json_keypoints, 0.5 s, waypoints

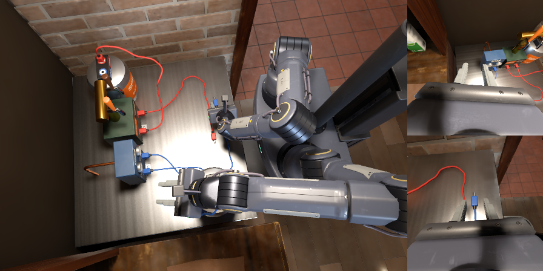R 303 -171 55, 5 -74 -67, -100 -6 0, 40. L 520 214 408, 75 -16 -64, -21 -98 0, 34. Base. Camera 420 304 1142, -3 -30 -95, -99 13 -1
{"right": {"points": [296.8, -81.8, 135.4, 332.4, -168.8, 55.1, 272.9, -172.7, 55.0]}, "left": {"points": [430.1, 233.7, 485.0, 514.6, 188.0, 408.2, 525.9, 240.5, 408.2]}, "base": [0.0, 0.0, 0.000]}

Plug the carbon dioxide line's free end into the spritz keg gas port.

{"right": {"points": [302.4, -103.1, 98.6, 338.0, -190.0, 18.2, 278.5, -193.8, 18.1]}, "left": {"points": [429.7, 233.7, 485.4, 514.2, 188.0, 408.5, 525.5, 240.5, 408.6]}}
